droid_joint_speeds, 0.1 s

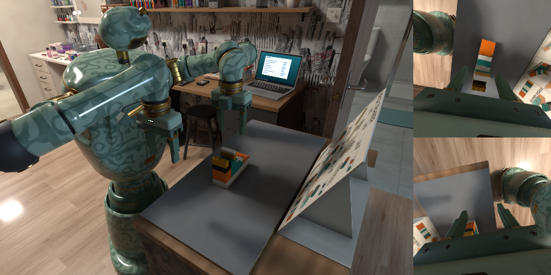R joints 121 42 -81 116 -115 127 120, 437 -162 180, 0 0 -100, -100 -5 0, 66. L joints 119 21 -85 94 145 -122 29, 509 60 171, 3 -1 -100, 100 4 3, 61. Torso joints 209. Base. Camera 856 -522 544, -52 68 -51, 81 59 -5

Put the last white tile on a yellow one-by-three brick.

[0.00, 0.01, 0.00, 0.00, 0.00, 0.00, 0.00, 0.40, 0.25, 0.61, -0.03, 0.44, 0.34, -0.14, -0.05, 0.40, 0.000, 0.000, 0.000, 0.00]
